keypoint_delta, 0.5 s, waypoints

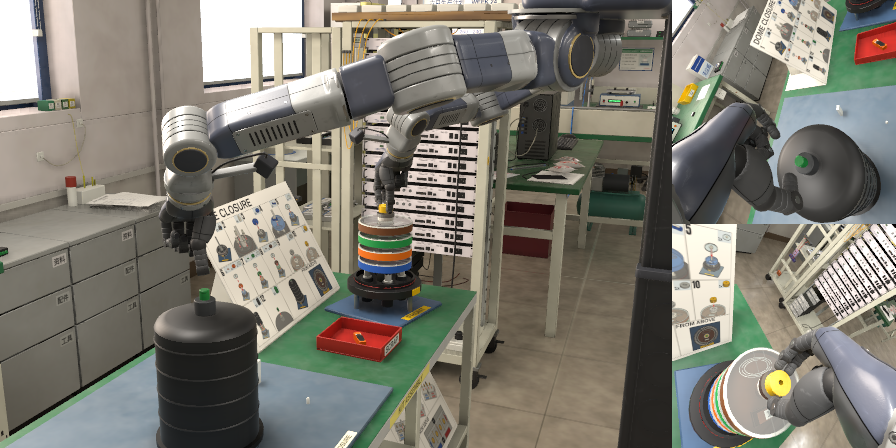R 113 363 1593, 0 100 0, -17 0 99, 33, tips 13 20 124, 24 67 125, 6 69 125, -11 43 56, -22 42 51. L -197 333 1019, 0 100 0, 24 0 -97, 30, tips 16 -16 107, 16 -78 107, 7 -44 74, -10 -40 66, -21 -39 59. Base. Camera 611, 0 25 97, 100 0 0

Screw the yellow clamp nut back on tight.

R501500499531500511469500490t501502500i500503500m500502500r500498508l500498507 L500500500500501504502501495t499500500i500500500m500500499r500500499l500500499 B500500500
